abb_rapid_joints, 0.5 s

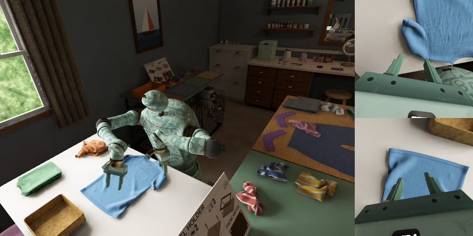R joints 126 3 -95 76 116 -100 79, 632 43 97, 38 1 -92, 41 -90 16, 55. L joints 143 48 -101 137 148 -102 90, 385 171 93, -1 0 -100, -45 -90 0, 55. Torso joints 136. Base. Camera 1036 811 920, -69 -54 -49, -59 80 -6
T_ROB_R: MoveAbsJ [126.0,2.7,-94.6,76.4,116.0,-99.9,78.7], vmax, fine, tool0;
T_ROB_R: g_MoveTo 55.1;
T_ROB_L: MoveAbsJ [143.4,48.1,-100.9,136.6,147.9,-102.0,90.2], vmax, fine, tool0;
T_ROB_L: g_MoveTo 55.1;
Set_torso [135.6];
Set_base [0.0,0.0,0.0];

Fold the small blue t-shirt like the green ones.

T_ROB_R: MoveAbsJ [121.6,-15.9,-97.0,49.5,105.5,-91.9,87.1], vmax, fine, tool0;
T_ROB_L: MoveAbsJ [144.9,49.3,-106.1,136.7,144.3,-98.9,104.0], vmax, fine, tool0;
Set_base [0.1,0.2,0.0];
